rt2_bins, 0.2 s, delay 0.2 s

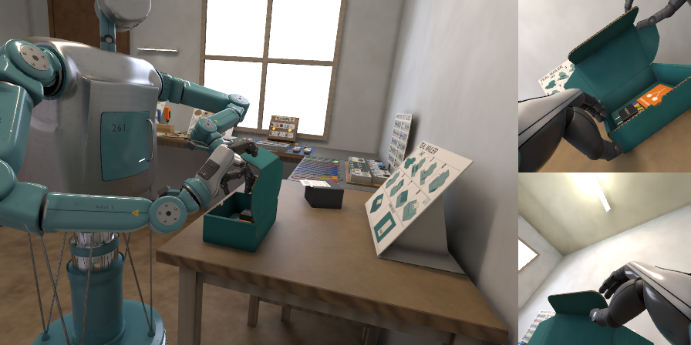R 537 -91 1013, 36 93 -10, 27 0 96, 32, tips 15 24 124, 21 70 125, 4 70 126. L 452 99 880, 23 -18 -96, -97 0 -23, 52, tips 15 -14 124, 21 -80 125, 4 -80 125. Base. Camera 746 -730 1152, -26 94 -23, 96 28 8

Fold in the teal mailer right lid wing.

0 130 107 128 127 144 128 170 128 128 128 128 128 128 128 128 128 128 128 128 128 128 128 111 128 128 128 128 128 128 128 128 128 128 128 128
